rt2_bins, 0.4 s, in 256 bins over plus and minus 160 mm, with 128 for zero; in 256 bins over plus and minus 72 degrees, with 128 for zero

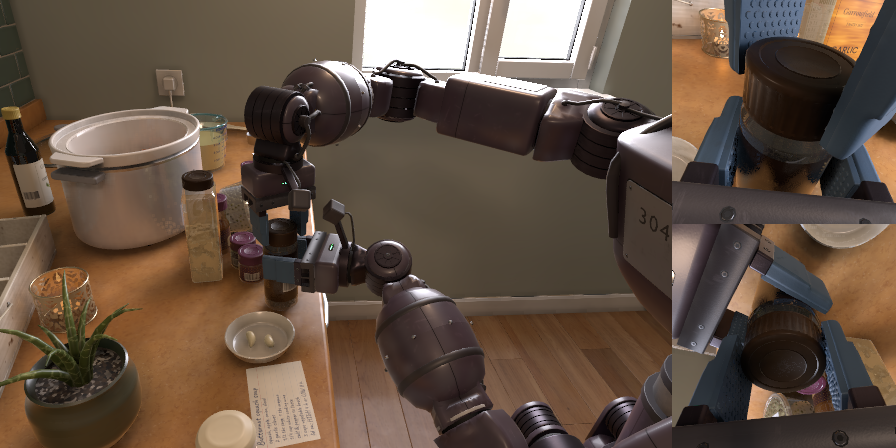R 686 -181 137, 0 0 -100, 89 45 0, 51. L 691 -180 86, 96 -28 -3, -28 -96 0, 52. Camera 673 437 484, -10 -87 -48, -99 10 4

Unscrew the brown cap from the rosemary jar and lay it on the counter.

0 128 128 128 128 128 209 144 128 127 128 128 128 116 138
